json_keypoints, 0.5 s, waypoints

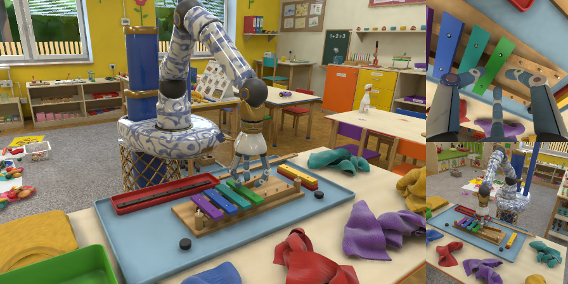R 551 -90 78, 0 -1 -100, 16 99 -1, 39, tips 0 -32 147, 21 14 146, -21 14 146. Base. Camera 1041 -670 466, -70 63 -34, 67 74 1
{"arm": {"points": [550.7, -89.0, 198.0, 546.0, -119.2, 78.2, 555.4, -60.7, 77.7], "thumb": [0.0, -32.2, 147.3], "index": [21.0, 13.9, 146.1], "middle": [-21.3, 14.0, 145.8]}, "base": [0.0, 0.0, 0.000]}

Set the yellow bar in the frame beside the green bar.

{"arm": {"points": [560.6, 82.5, 219.3, 555.9, 50.6, 99.6, 565.2, 111.7, 98.9], "thumb": [0.0, -29.7, 146.3], "index": [24.2, 14.7, 146.1], "middle": [-24.7, 14.3, 146.8]}, "base": [-0.1, -0.1, 0.000]}
